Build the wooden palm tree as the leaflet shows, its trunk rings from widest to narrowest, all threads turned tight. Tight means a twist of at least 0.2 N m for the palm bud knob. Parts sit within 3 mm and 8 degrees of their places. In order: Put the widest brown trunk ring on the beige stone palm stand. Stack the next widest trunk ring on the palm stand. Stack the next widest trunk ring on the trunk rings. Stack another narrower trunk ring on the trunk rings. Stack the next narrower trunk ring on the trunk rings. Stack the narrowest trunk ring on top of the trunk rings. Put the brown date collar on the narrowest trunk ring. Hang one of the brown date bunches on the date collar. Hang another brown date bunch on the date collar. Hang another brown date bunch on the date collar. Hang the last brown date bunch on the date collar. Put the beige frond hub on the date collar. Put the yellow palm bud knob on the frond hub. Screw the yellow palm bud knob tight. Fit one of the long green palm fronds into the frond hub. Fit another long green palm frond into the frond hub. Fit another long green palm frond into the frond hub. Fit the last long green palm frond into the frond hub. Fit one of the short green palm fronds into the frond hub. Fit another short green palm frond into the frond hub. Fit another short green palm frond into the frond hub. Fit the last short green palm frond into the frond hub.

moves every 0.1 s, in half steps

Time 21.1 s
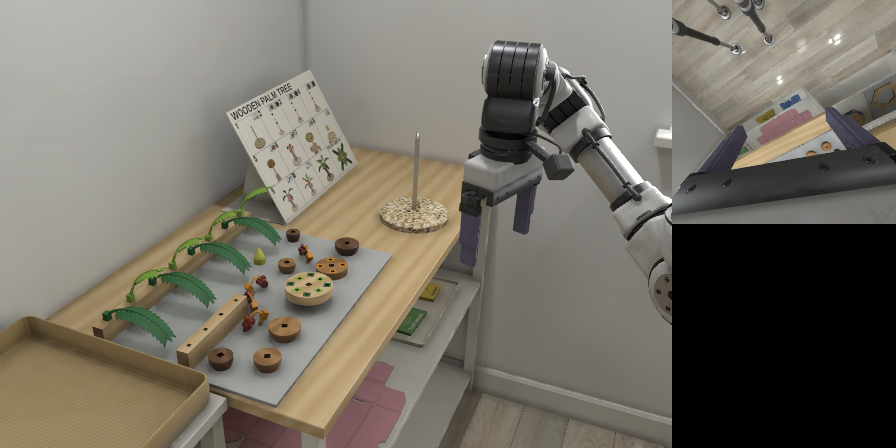C527 R549612448501600500428501431110e587586523

R500500500500500500466
R501504506
R503508517502498502500
R505518538504494503500
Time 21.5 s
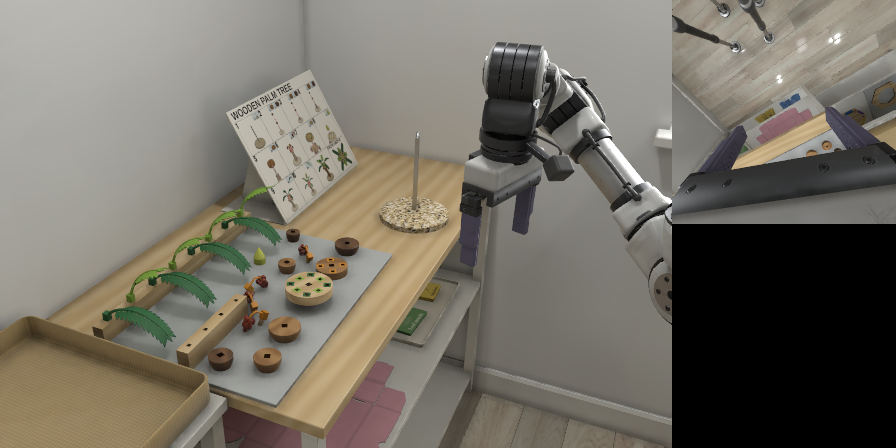C527 R550613450500600501429500430105e588587524

R508528561505492505500
R511538580507490507500e551548551
R513544590507488507500e580538551
R513546596509488508500e605524545
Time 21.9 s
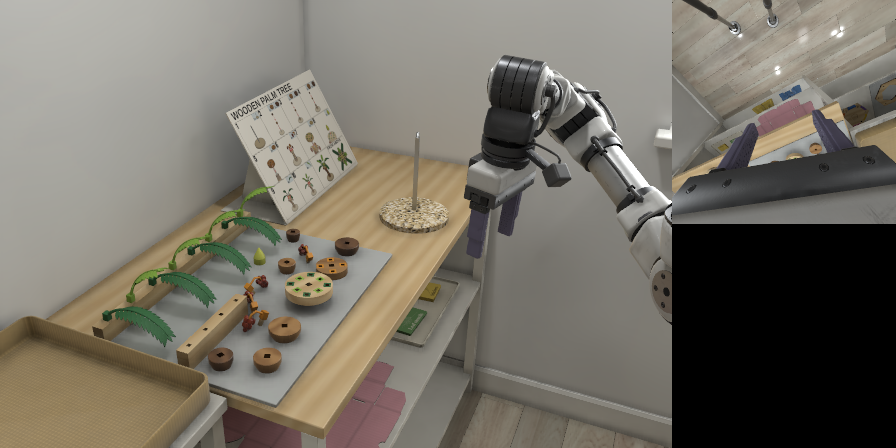C527 R552622467495600505434500425076e598596533

R513546596509488508500e624510535
R513546596508488510500e623514527
R513546596506488509500e620522520
R513548596506488509500e609538518
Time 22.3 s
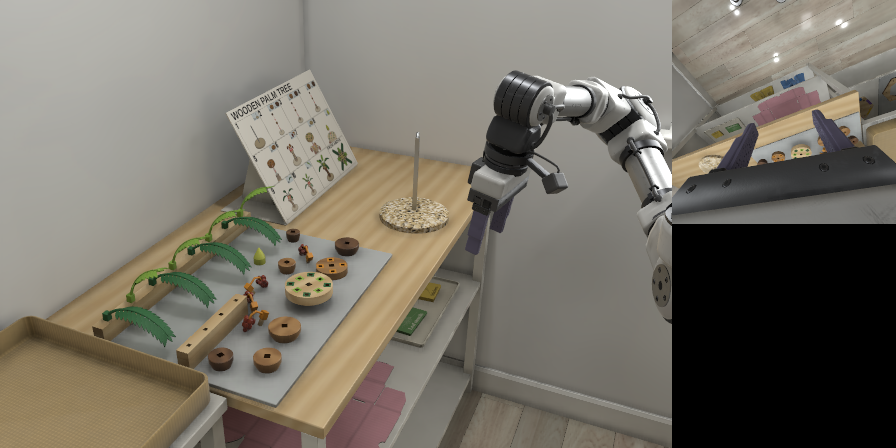C527 R555630484488599508440500420076e623600539

R513546596506488509500e606538509
R514544593507488507500e595542505
R514540584507490507500e589528493
R509532567507492507500e569520491
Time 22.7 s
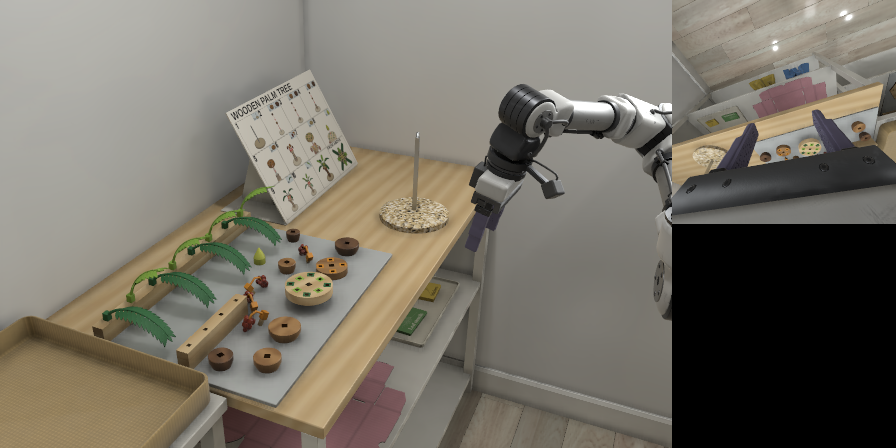C527 R558640503482598511447499415076e643608540

R506520544505494505500e544512493
R504510523
hold
R500500502
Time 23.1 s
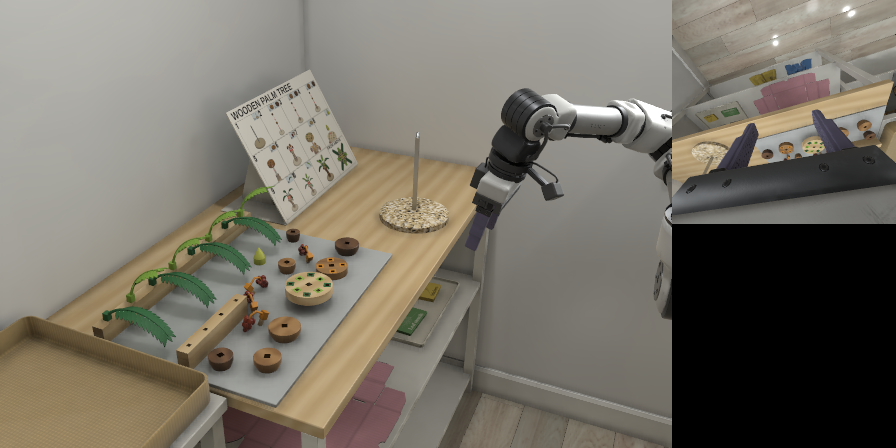C527 R559642509479597512450500414076e649610539

hold
hold
B503501501
B512504503
B525508505
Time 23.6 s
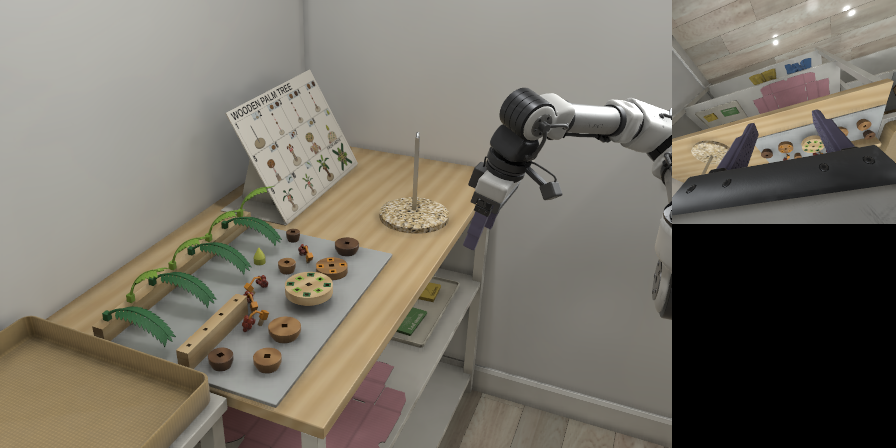C527 R558642509479597512450500414076e647610540

B537512508
B547516510
B555519512
B561521514
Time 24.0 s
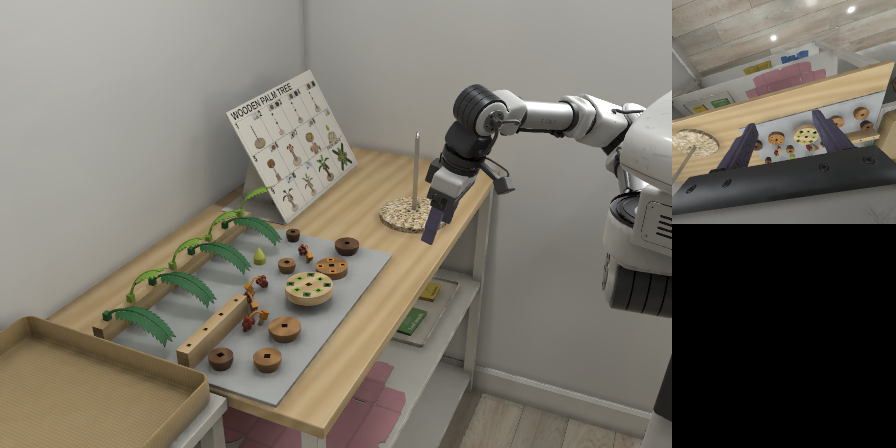C527 R537642515479597512452500412076e627610548

B563521515
B563521514
B560520513
B555519512
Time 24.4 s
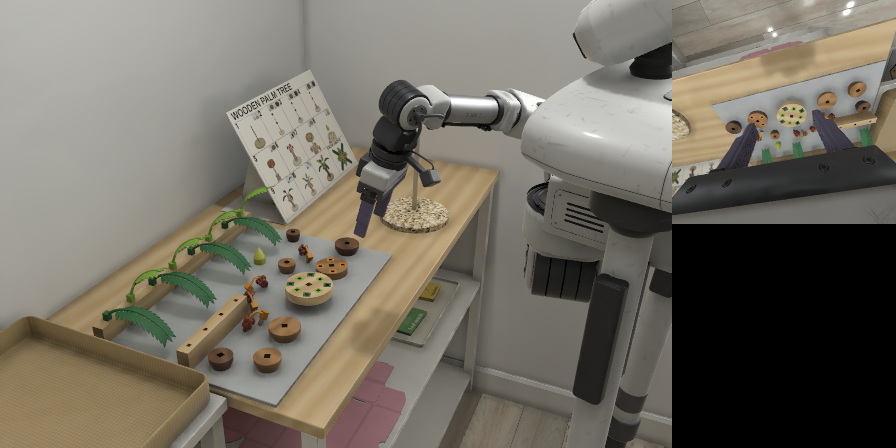C527 R512642522478597511455500410076e597610558

B547516511
B537513508
B526508506
B514504503
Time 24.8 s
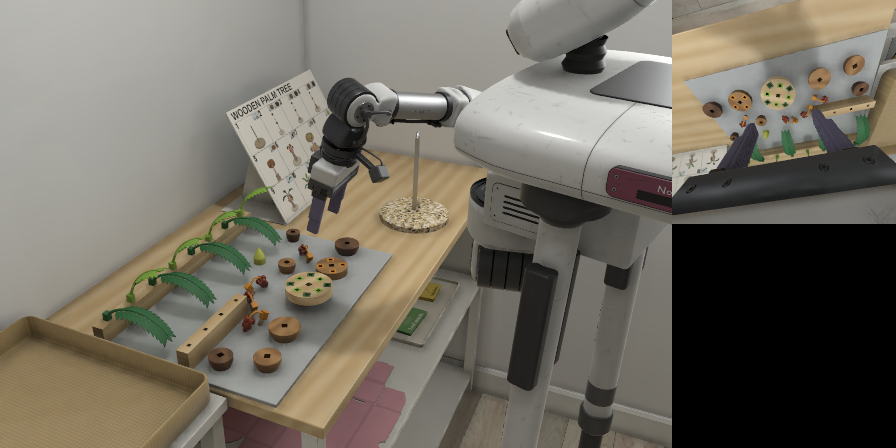C527 R490643526478597510458500409076e578610564

hold
hold
hold
hold
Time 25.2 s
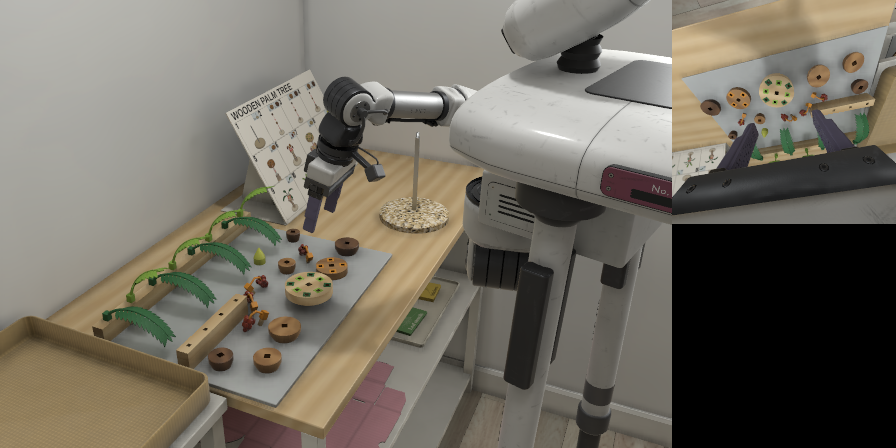C527 R490642527478597510458500409076e577610565

hold
hold
hold
R495500495500504502500
R490502488502508502500
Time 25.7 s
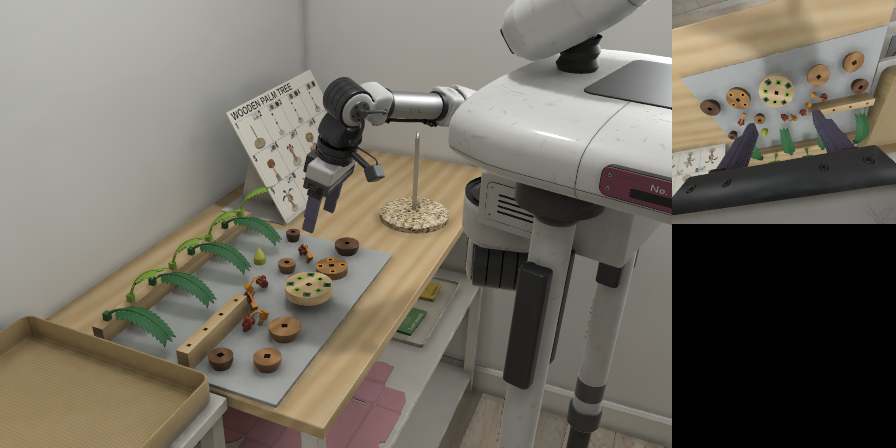C527 R489642526478597510457500409076e576609565

R482508478503516505500
R475516471505524507500
R472526468504530509500
R472538468506532509500
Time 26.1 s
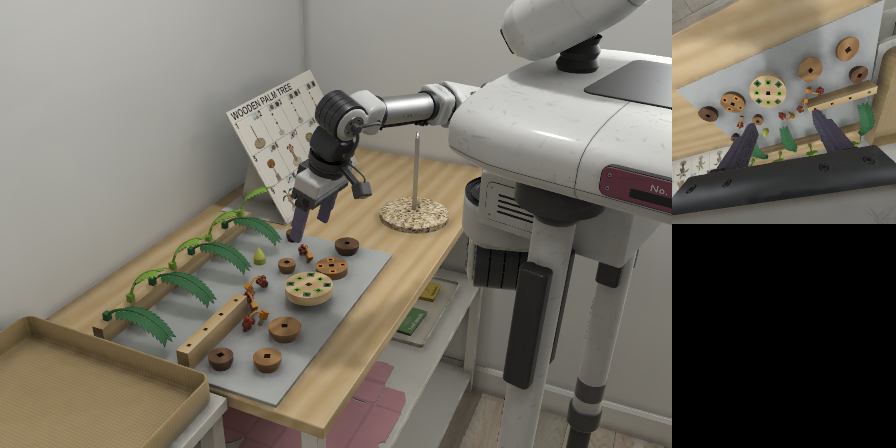C527 R484646521476596517444501417076e570603564

R473546470506534511500e444476493
R475552471508534510500e428500502
R477554473508534510500e419502498
R477556473508534510500e414492489
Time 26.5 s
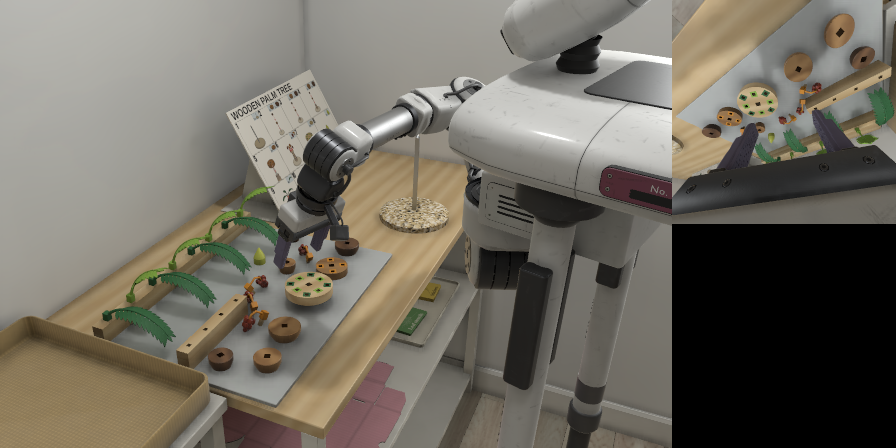C527 R479656515475593529425500433076e556601563

R480556476509536508500e408508492
R482558478509536508500e402524489
R482560480509534506500e405516483
R485560483511534506500e411504474
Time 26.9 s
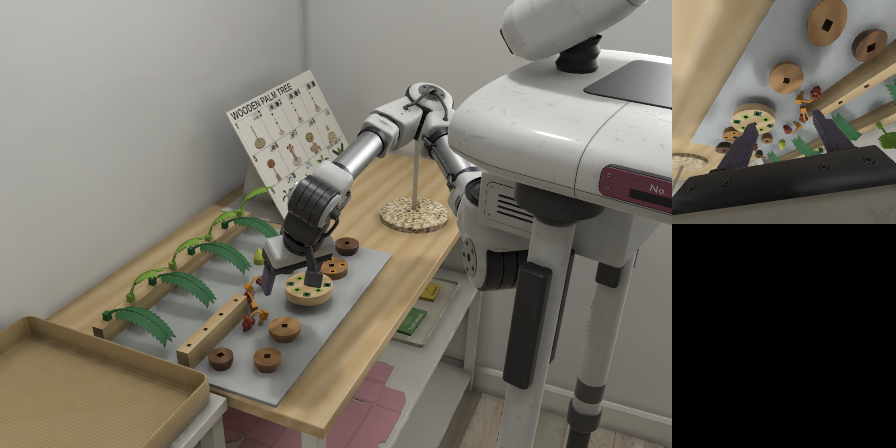C527 R475668511479589541411500454076e537603561

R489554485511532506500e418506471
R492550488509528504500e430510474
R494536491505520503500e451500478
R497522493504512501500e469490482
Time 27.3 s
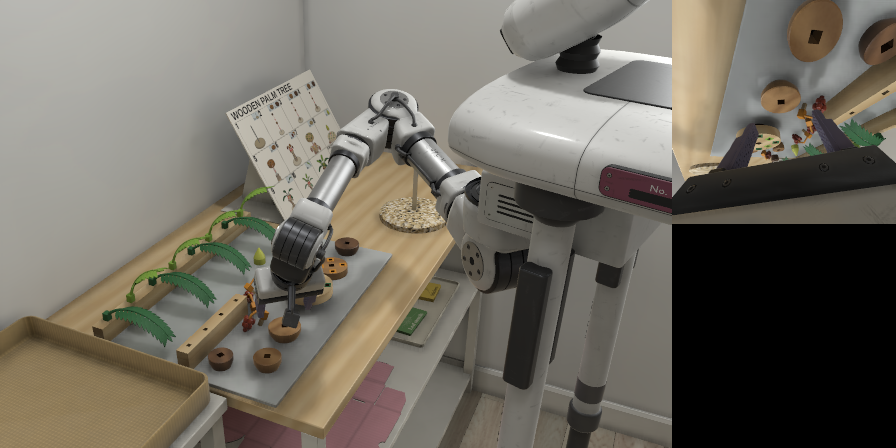C527 R473678508486585550404500473076e522604555

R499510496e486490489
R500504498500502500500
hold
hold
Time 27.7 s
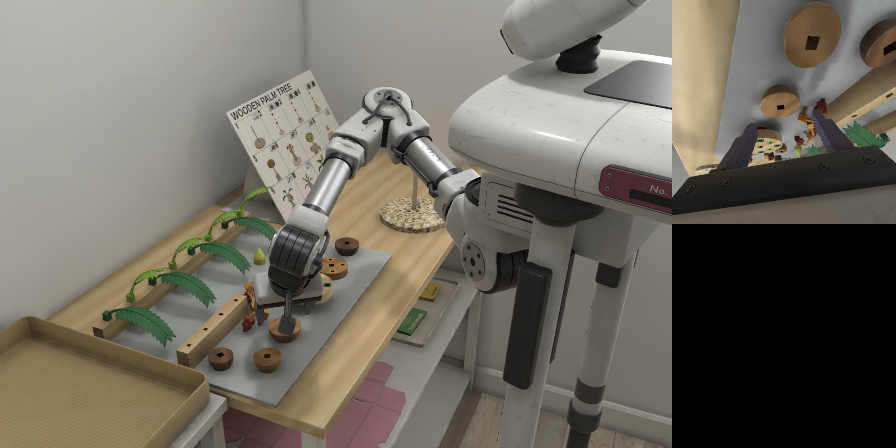C527 R473680508487585551403500475076e520603554

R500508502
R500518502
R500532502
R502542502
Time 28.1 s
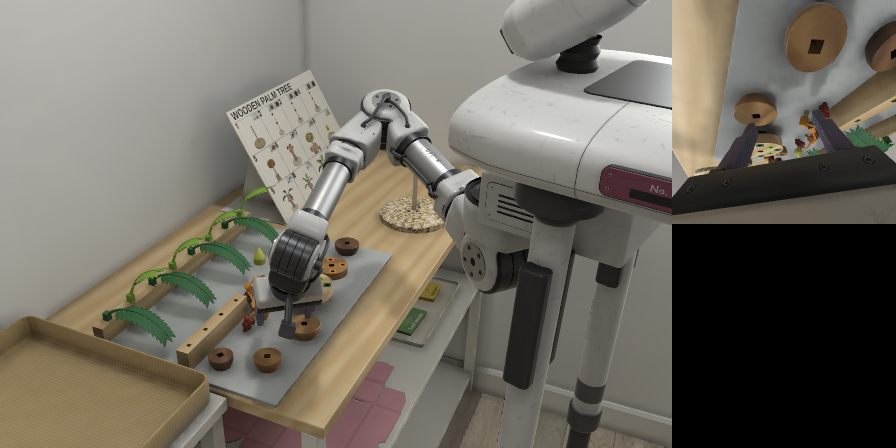C527 R473683508487585551403500475076e519605554

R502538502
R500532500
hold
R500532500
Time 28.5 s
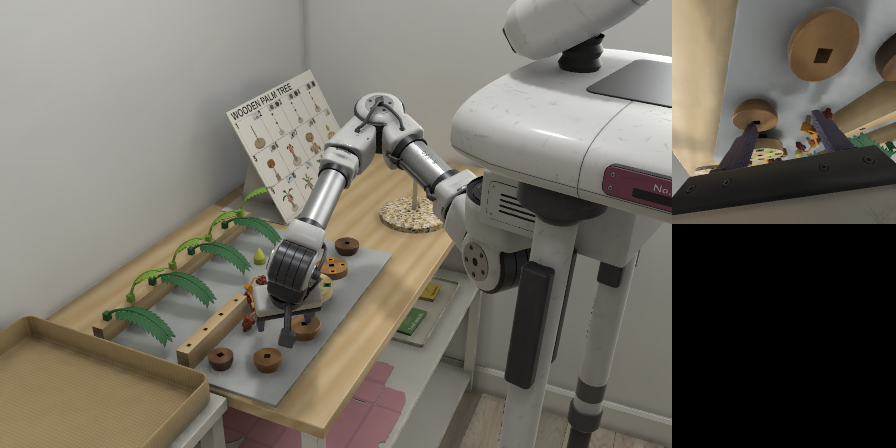C527 R473685508489583554403503475076e516605553

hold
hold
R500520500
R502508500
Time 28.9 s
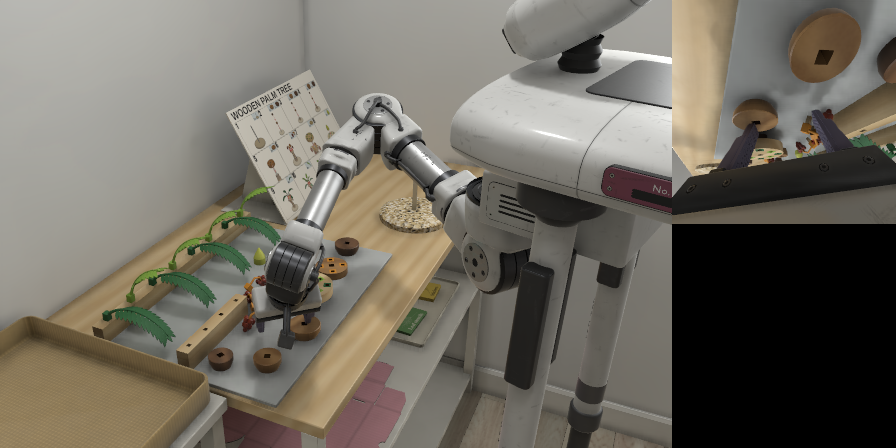C527 R473685508490583554403505475076e516605552

R508488502492506509500
R516472503492514509500
R522470504495524507500
R527486505497530504500
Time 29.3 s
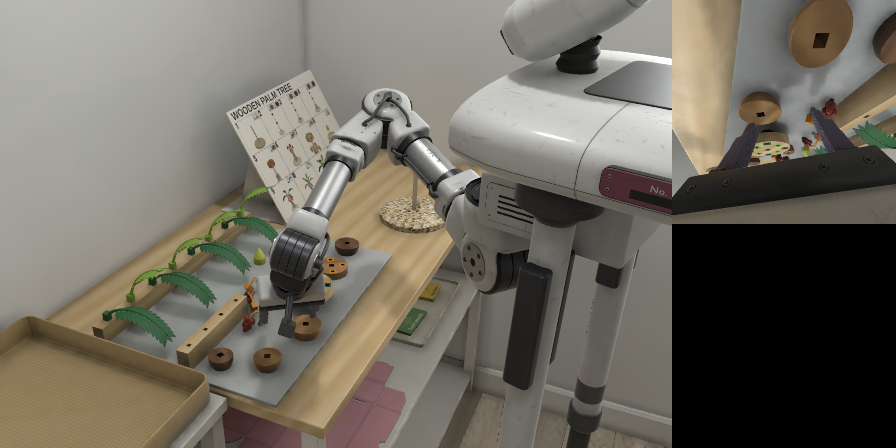C527 R476681509491585552401500484076e520603554

R532498504500534502500
R532506504500534502500
R524528503500524500500
R512552502498514500500
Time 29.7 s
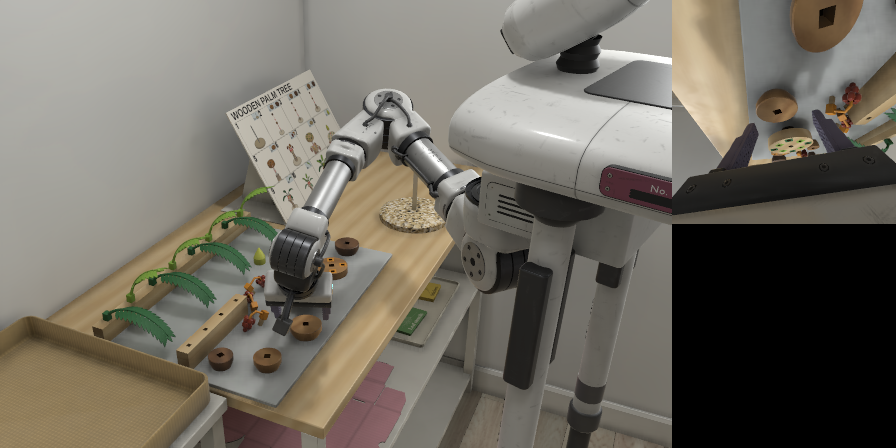C527 R482683510502585553400499505076e520605555

R504550501
R502534500
R500516498
hold
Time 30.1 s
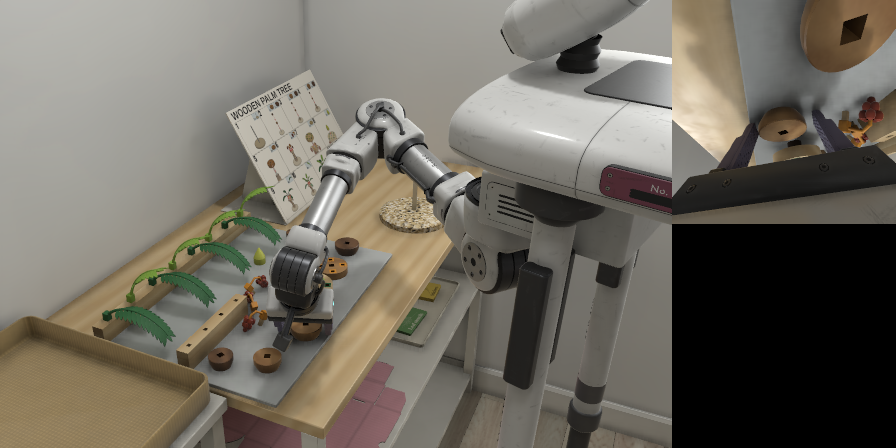C527 R483690510504585552400499508076e518608555

hold
R498504500500500502460
R498504500500500502460
R498504500500500502460
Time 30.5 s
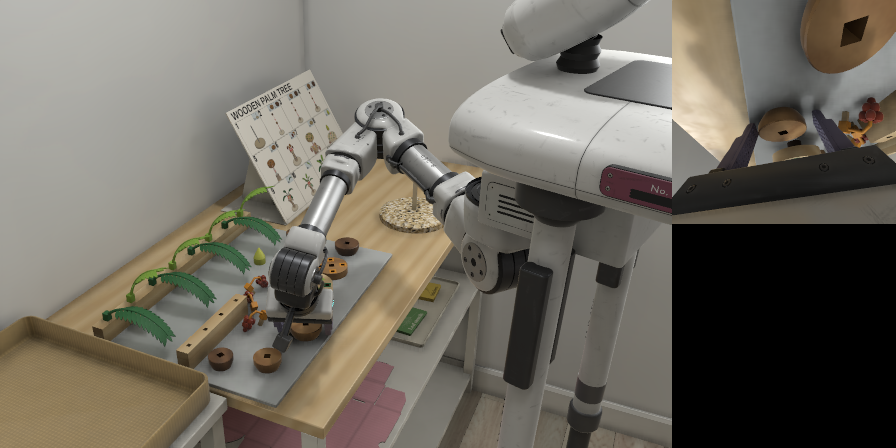C527 R483690510504585552400500508073e517608554

hold
R496504499499500504460
R496504499499500504490
R498498502500500502490
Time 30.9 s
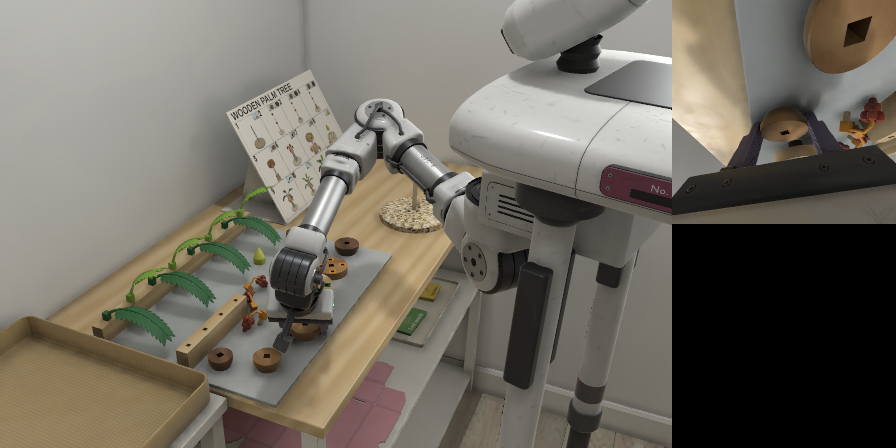C527 R483690509504585552400500508059e517609554

R498484502500500502490
R501460506e521484506
R509434516
R521428539500504500500
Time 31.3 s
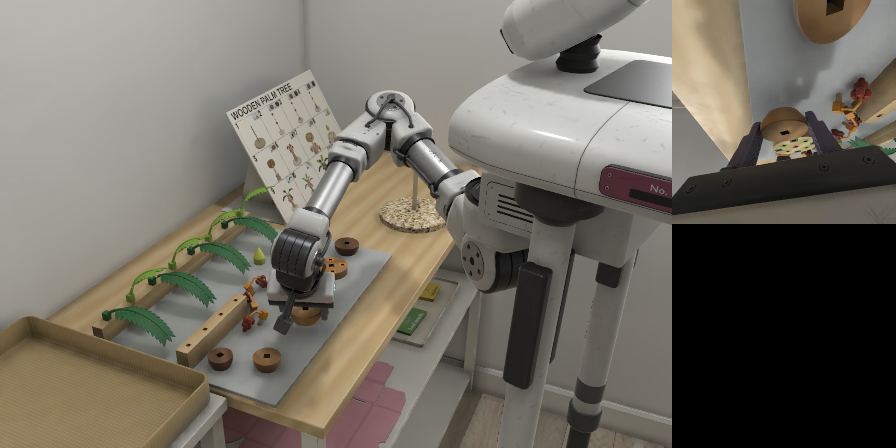C527 R483683511503585552400499508059e522605556

R535440568500510500500
R546454589500512500500
R550460598500512498500
R550460596500512498500
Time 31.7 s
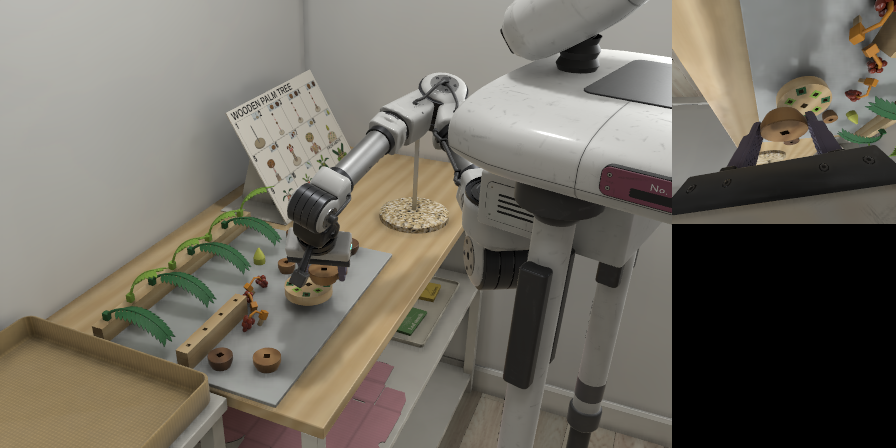C527 R493671530508586551401500516059e546598561

R550460596500512500500e629494507
R550460596502512500500e624498500
R550460598502512500500
R550458596500512498500
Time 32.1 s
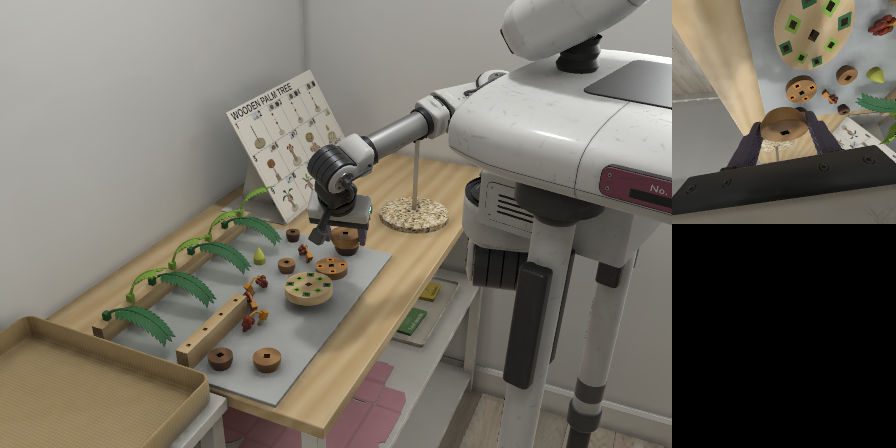C527 R502663547511586550403499523059e572598561

R550458596500512500500
R550460596502512500500
R548460595502512500500
R548460595500514498500
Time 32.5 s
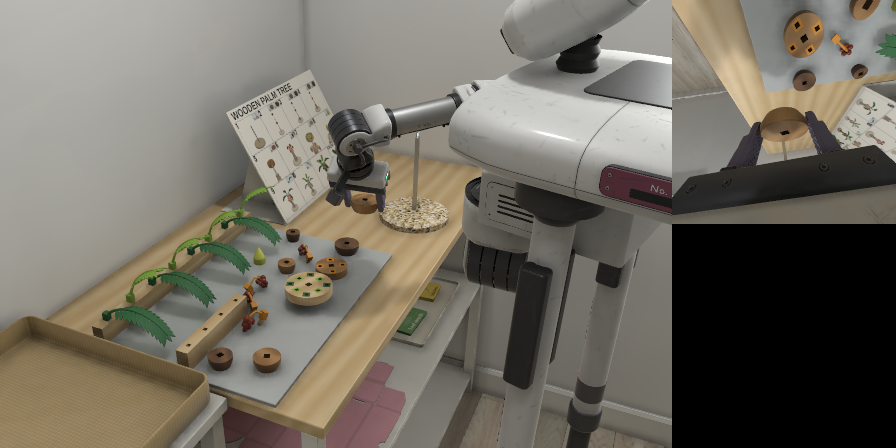C527 R514654569516586549406499533059e591597556

R551460594500514498500
R551460594502512500500
R549458593502512500500e538506483
R548458595500512500500
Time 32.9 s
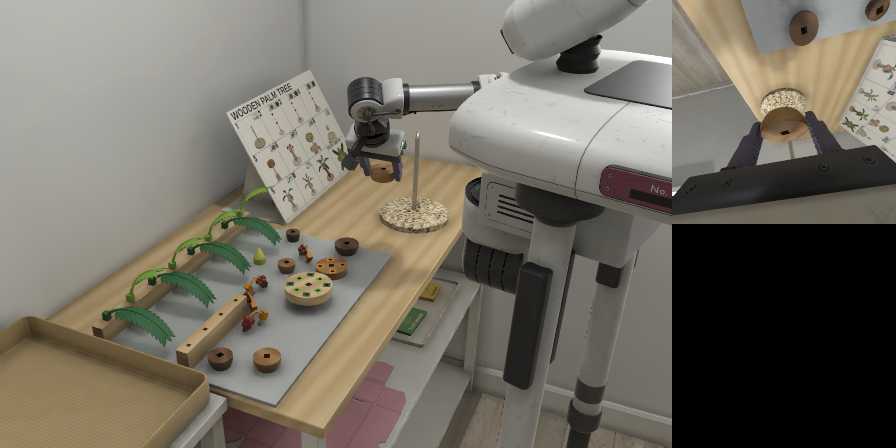C527 R524645588521586547409499541059e601598552

R548460595500512500500
R550460596502512500500
R551460594502512498500
R549460593500512498500
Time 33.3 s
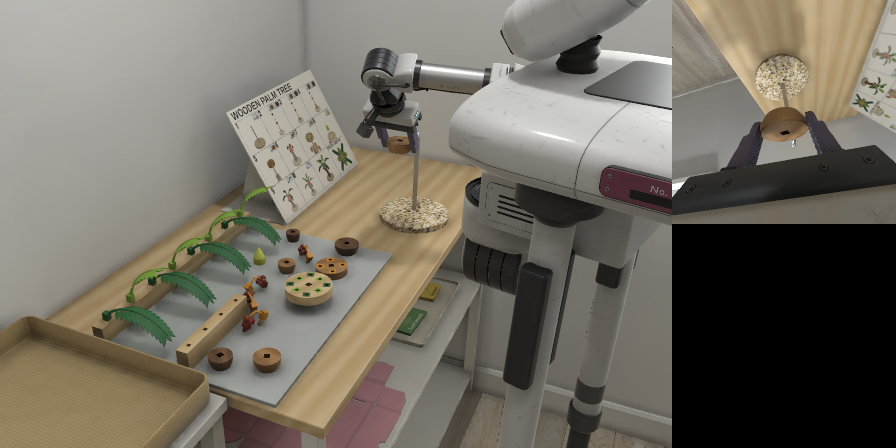C527 R535637608525586545413500549059e604597550

R547458593500512500500
R547460591502510500500
R544462584502510500500
R535470568502508500500
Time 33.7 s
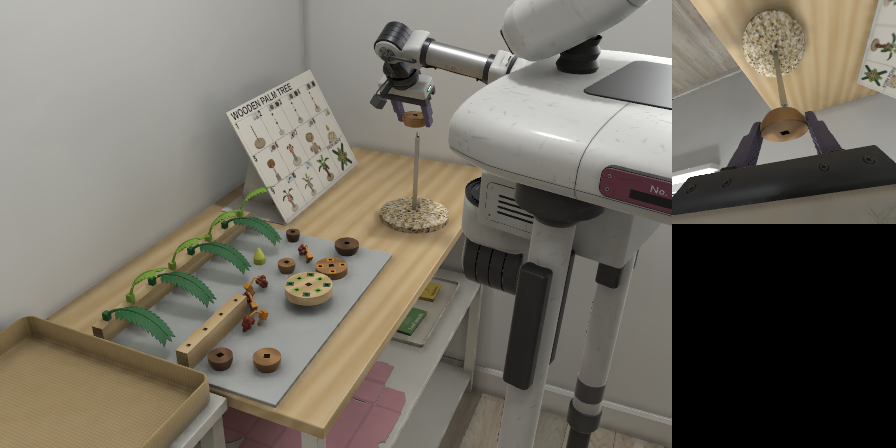C527 R545629626528586542417499556059e601596551

R523480547500506500500
R511490527
R504494511
R500498502
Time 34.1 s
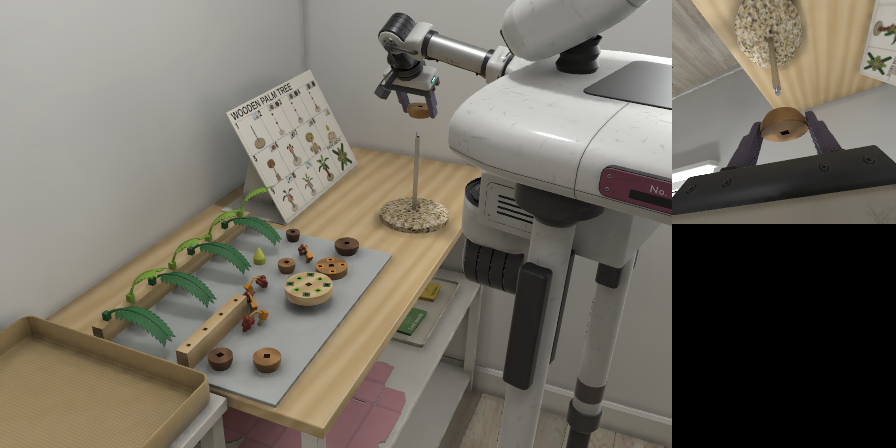C527 R547627631529586542418500557059e599595552

hold
hold
hold
R498508498502498498500
R498516498502494498500
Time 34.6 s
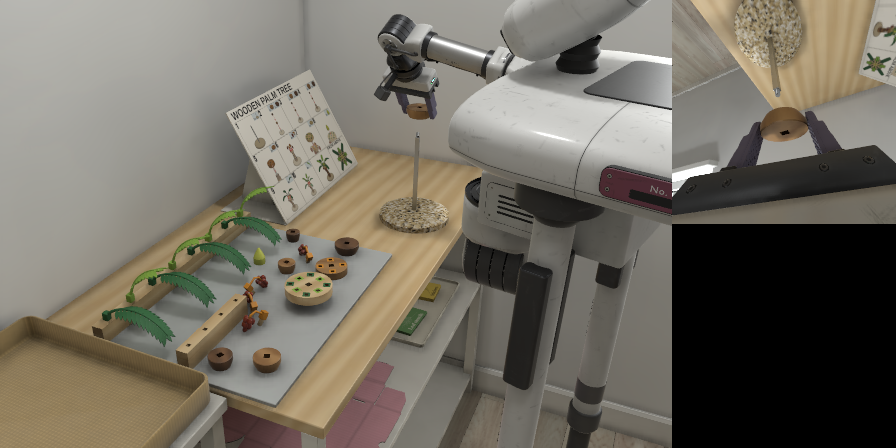C527 R547628631529586543418499557059e599595552

R499530496502486498500
R497540493502480498500
R497542493502484498500
R498538498500490500500e518524502
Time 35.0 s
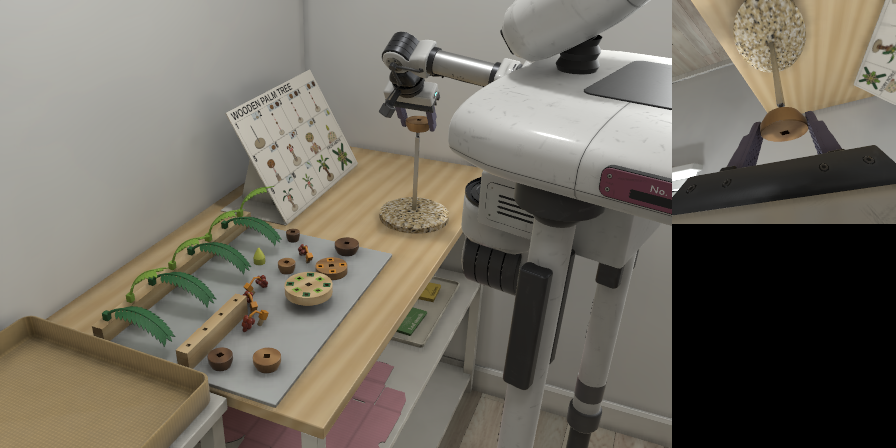C527 R546636629525584547412500547059e604598551

R498532500e511524504
R500530500500498500500
R500526500
R500520500
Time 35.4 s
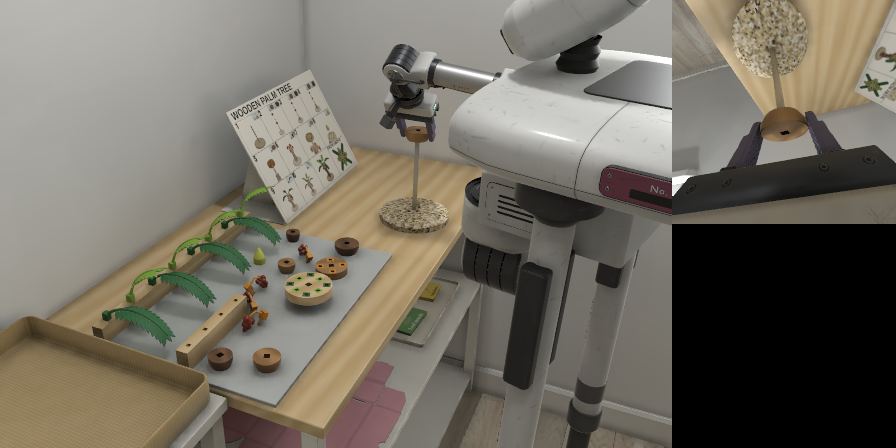C527 R546642629524585548411500546059e606602551

R500512500
R500504500
hold
hold
R500512500
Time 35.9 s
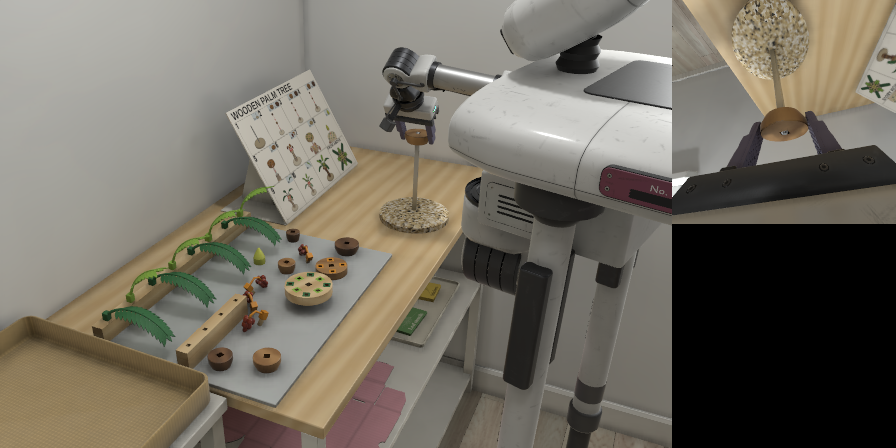C527 R546643629524585548411500546059e606603551

R500530500
R500558502
R500580502
R500594502
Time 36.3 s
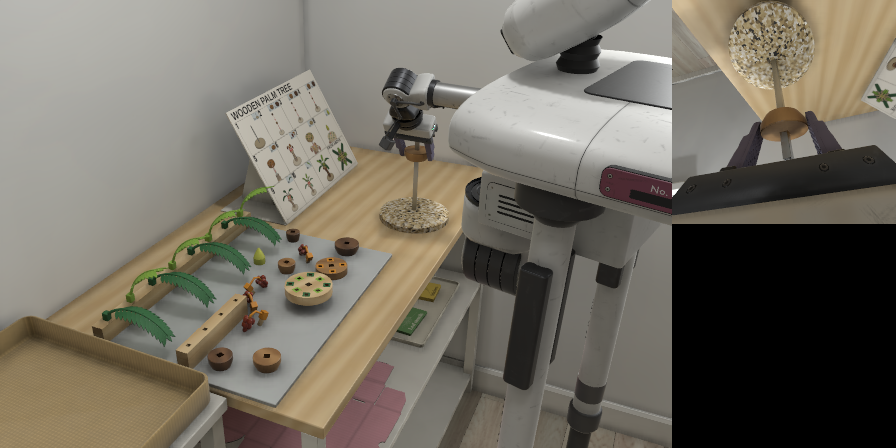C527 R546656629524584548411500546059e607607552

R500600502
R502602502
R502602502e504556511
R502604502
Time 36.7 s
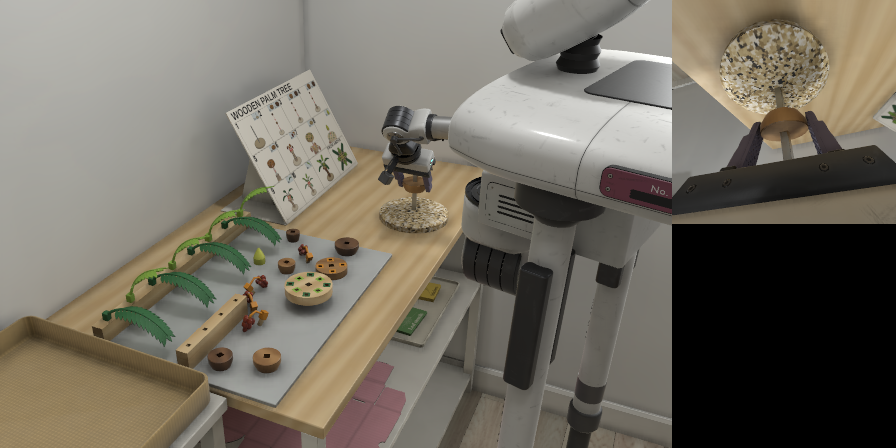C527 R546673629524584548411499545059e608617554

R502588502
R502562500
R502538500498500502515
R500518502
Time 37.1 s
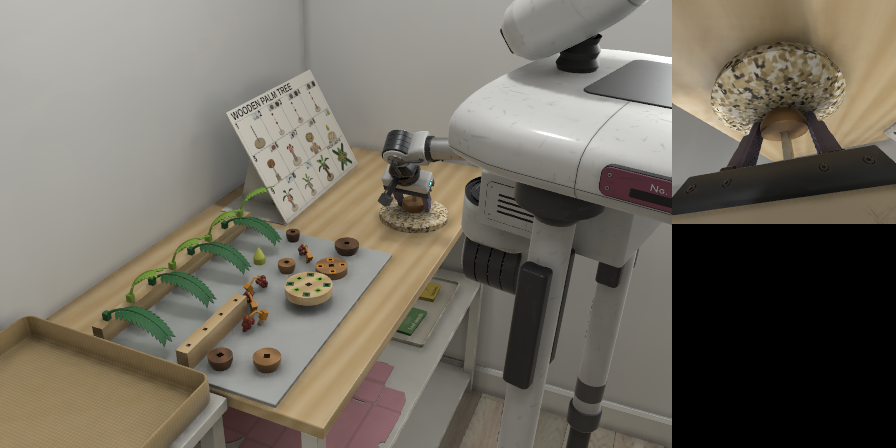C527 R546687629524584548411499545059e608624556

hold
R502510500498500500500
hold
hold
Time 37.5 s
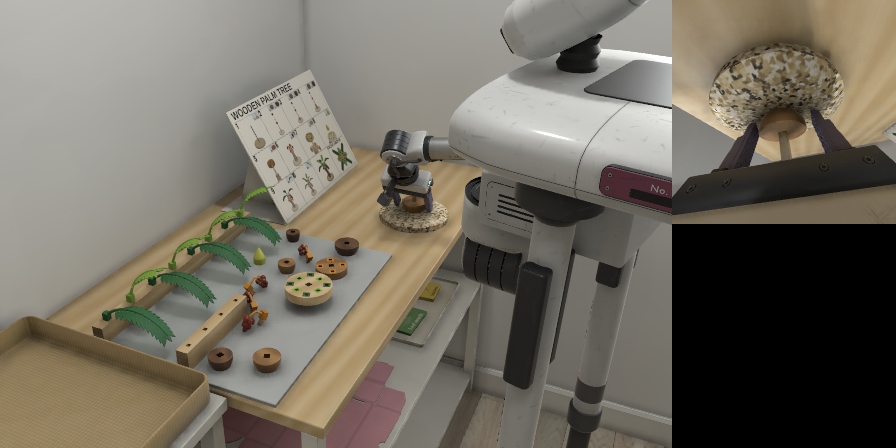C527 R545687630524584548411500545072e607624556

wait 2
R500498492
R494486480
R478464459
R461448441500498502496
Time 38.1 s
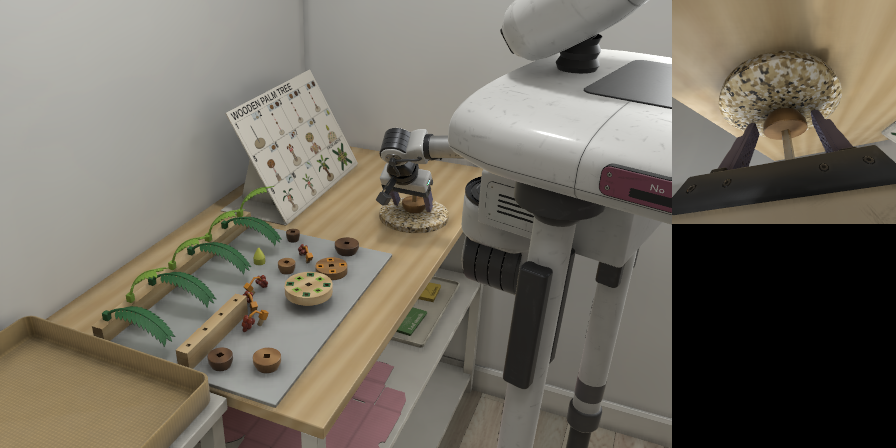C527 R544684626524585548411500546074e608622555

R439462427500496500500e487480506
R424484420500494500500e466494518
R414500418500494500500
R414504418498494500500
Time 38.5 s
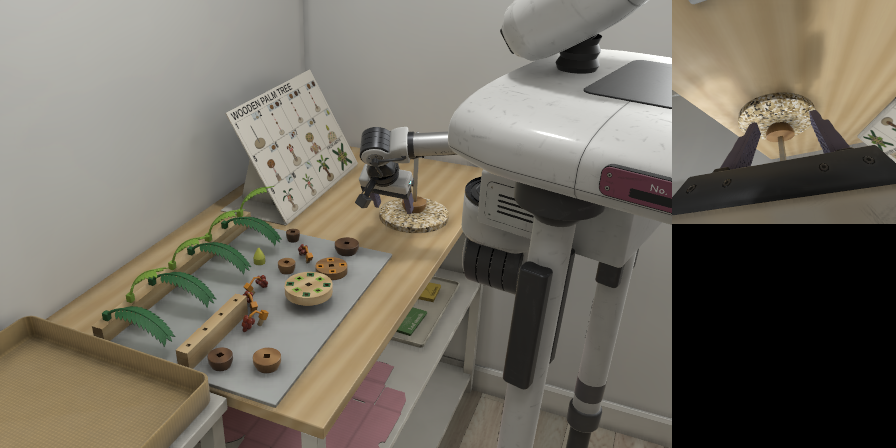C527 R529679610522584549409499542070e602619558

R414504418498494500500
R416504418500494500500e435504528
R420504421500494500500e436506526
R427504428500494500500e431490521
